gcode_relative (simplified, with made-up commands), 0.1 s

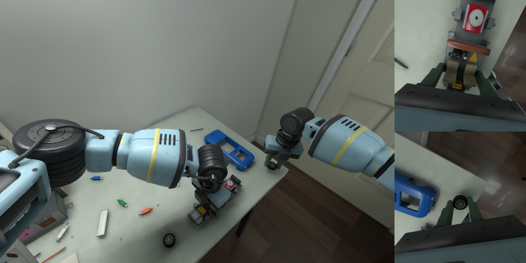R 578 -283 41, 1 6 -100, -20 -98 -6, 33. L 430 -39 28, 0 -3 -100, -76 -65 2, 75. Base. Head 0 42. Camera 169 0 575, 74 0 -67, 0 -100 0

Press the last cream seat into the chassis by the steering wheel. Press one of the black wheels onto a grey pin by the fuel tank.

T1 G91 G1 X-10.9 Y11.0 Z17.9 A4.9 B-0.4 C1.1 S0.1
T2 G91 G1 X5.4 Y-1.8 Z10.2 A-2.9 B0.8 C4.6 S64.9
